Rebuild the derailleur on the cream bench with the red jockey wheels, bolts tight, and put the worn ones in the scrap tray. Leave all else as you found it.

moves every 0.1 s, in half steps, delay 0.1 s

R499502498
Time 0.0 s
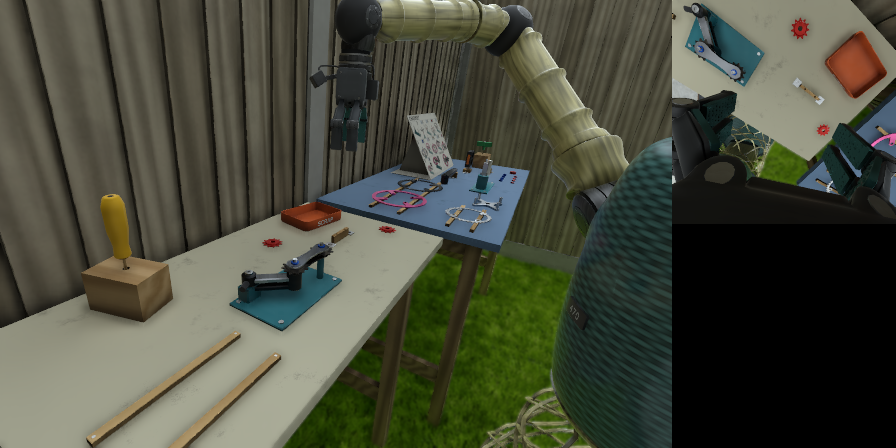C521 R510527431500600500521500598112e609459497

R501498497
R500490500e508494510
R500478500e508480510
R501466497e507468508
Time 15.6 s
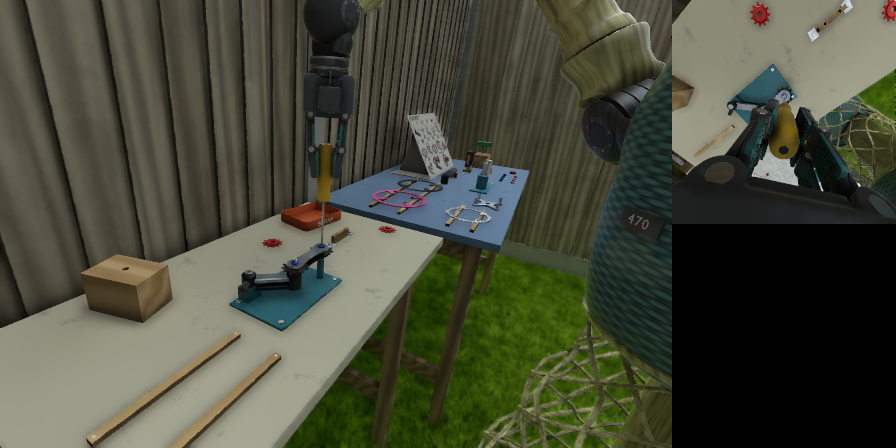C521 R498531400500600500600500509024e574403461

R500508500500482500500
hold
hold
hold
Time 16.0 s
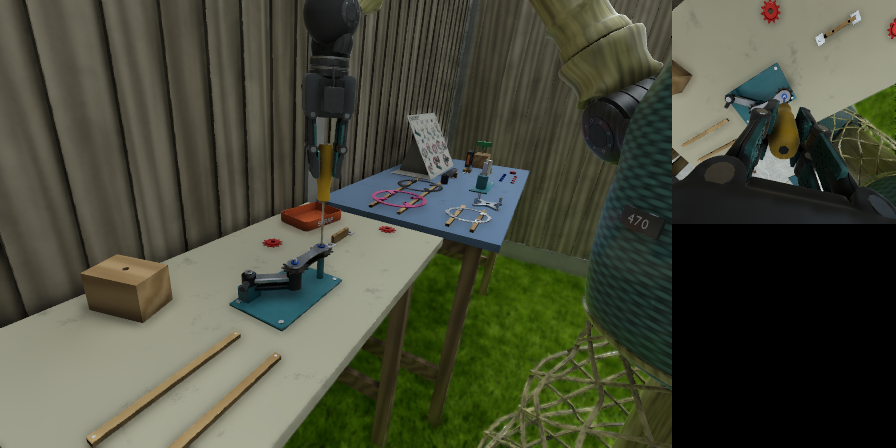C521 R498531400500600500598500520024e573405464

R500508500500484500500
R500508500500464500500
R500508500500436500500e491536547
R500508500500412500500e486552563
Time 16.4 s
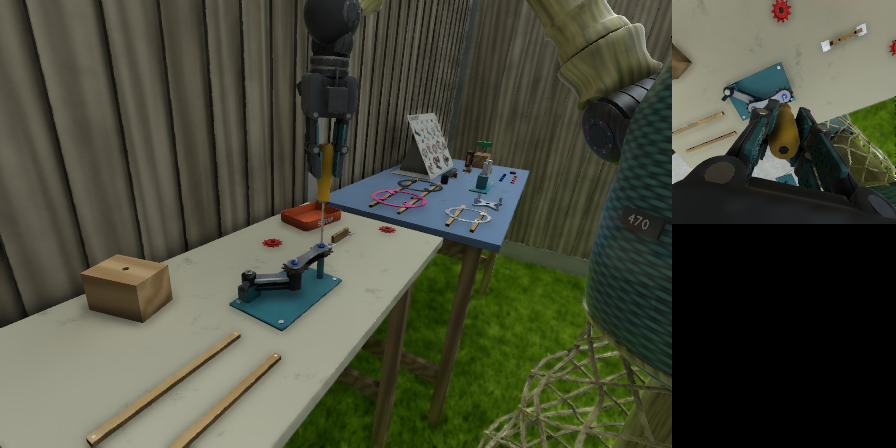C521 R498531400500600501592500539024e573406466

R500506500498400499500e484556565
R499506498498396499500e485556561
R501506498498396499500
R501502498498396501500e488554552
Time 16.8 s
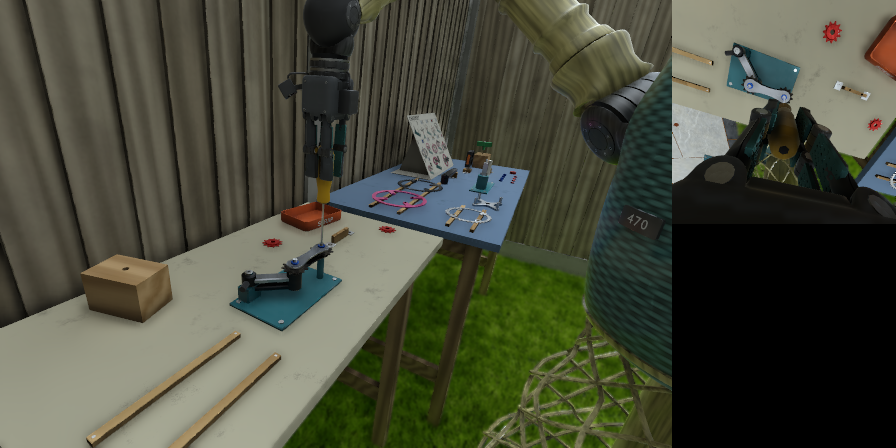C521 R498531400500600501540499591024e569417478

R501500498498396501500
R501500498498396499500e487552541
R501502498498396499500
R502504499498398499500e492548536
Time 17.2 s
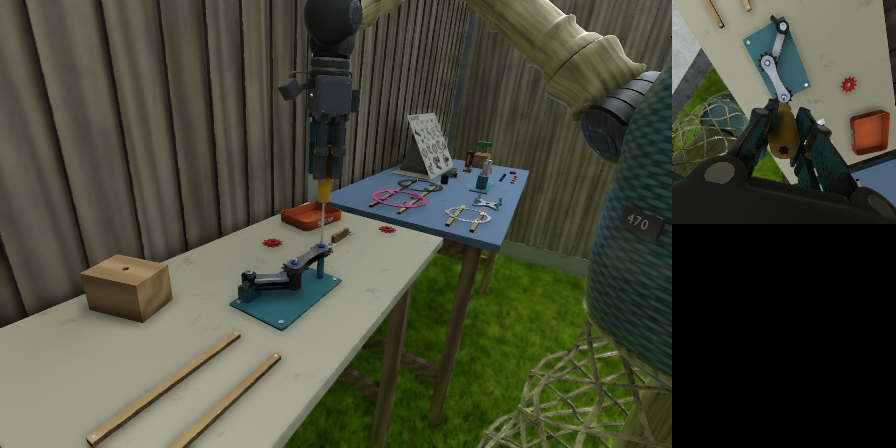C521 R499531400500600501463499593024e566428487

R504502499498398499500
R504502499498396499500e495542531
R502502499498398499500
R502502499499398498500e492540523
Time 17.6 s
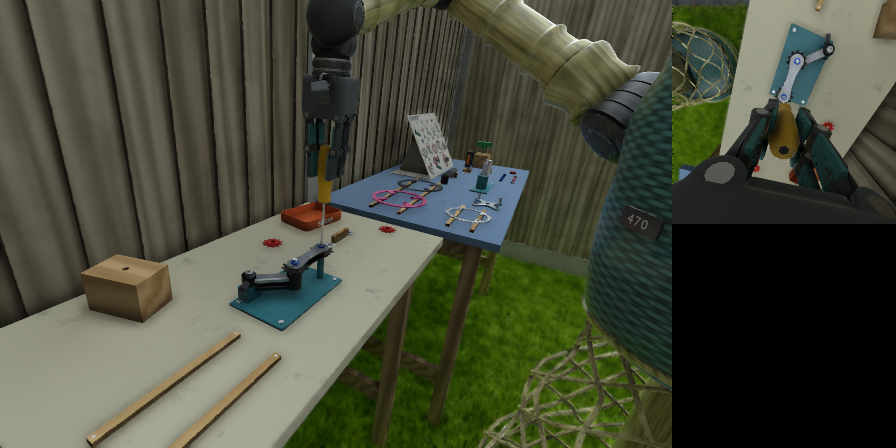C521 R499531400499600501408499539024e564437494

R502500499499398498500
R502502499499398498500e493536519
R502502499499398498500
R502502499499398498500e494532516
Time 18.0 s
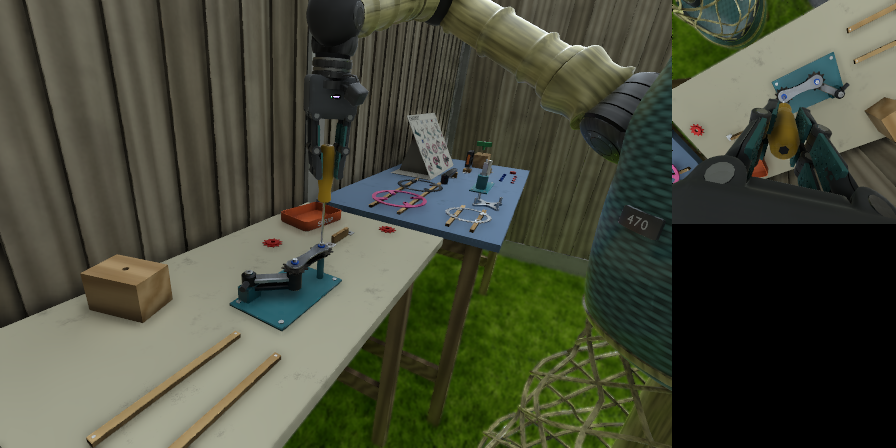C521 R499531400499600501407499463024e562445498

R500502500499398498500
R500502500499398498500e493528512
R500502500499396498500
R500502500499396498500e495526510
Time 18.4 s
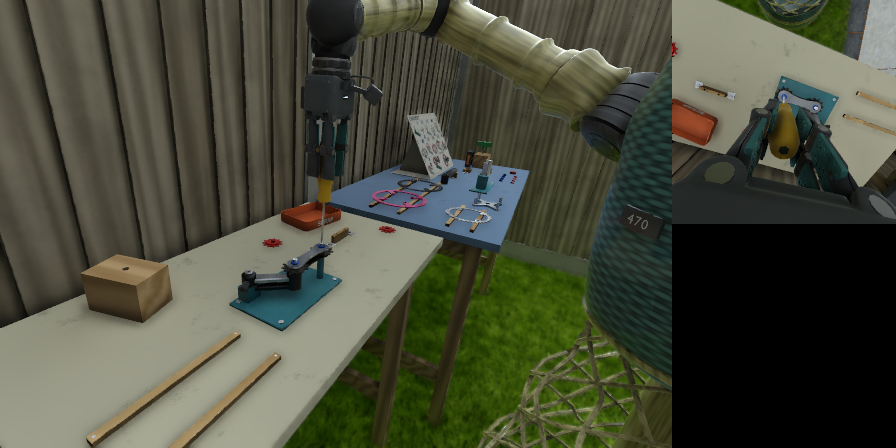C521 R499531400499600500461500408024e561451501

R500502500499396498500
R500500500499402498500e494524508
R499500498500418500500
R501502498500440500500
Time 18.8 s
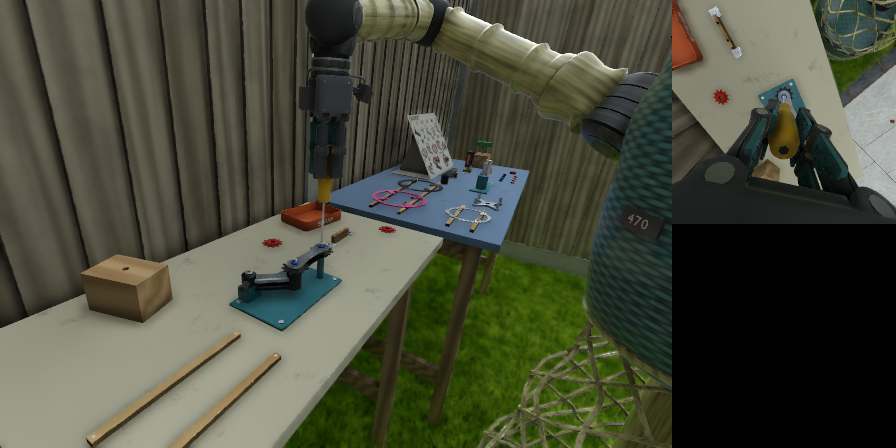C521 R499531400500600500535500406024e560457503

R501502498500468500500
R500502500499488498500
R500500500499498498500
hold
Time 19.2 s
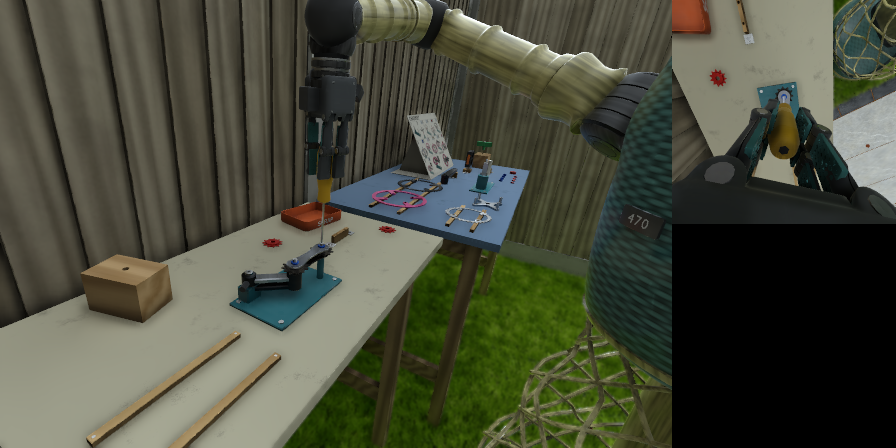C521 R499531400500600500554500416024e559458503

hold
R501496498
R501492498500502500500
R502492499500514500500e502498499
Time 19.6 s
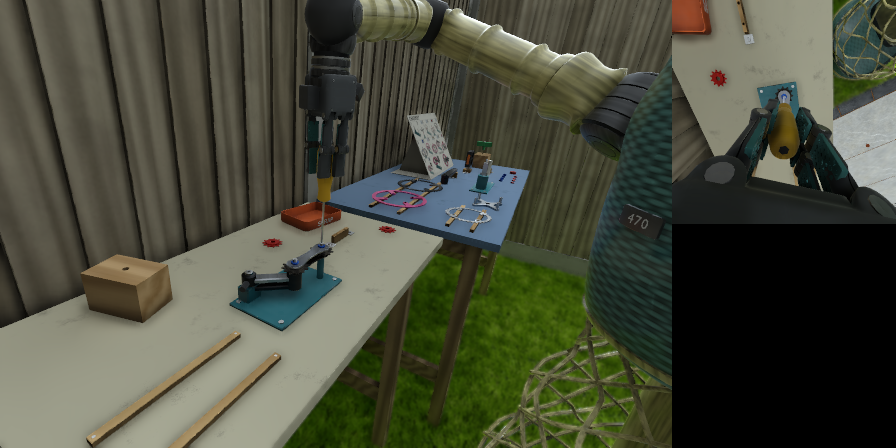C521 R499530400500600500554500416024e559458503

R500494500500532500500e502498499
R499498498500560500500
R499500498500586500500
R501500498500598500500e506476492
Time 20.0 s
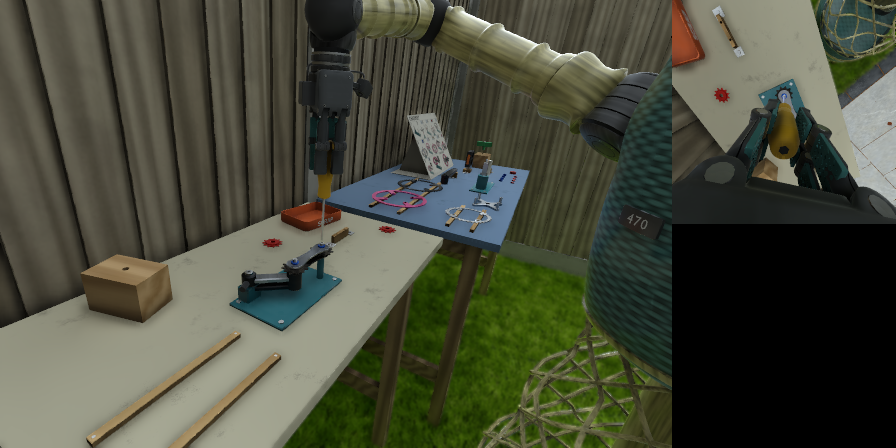C521 R499529400500600500521500402024e560456503

R499500498500600500500
R498502501500602500500e507474489
R500502500500602500500
R501500498500600500500e507472489
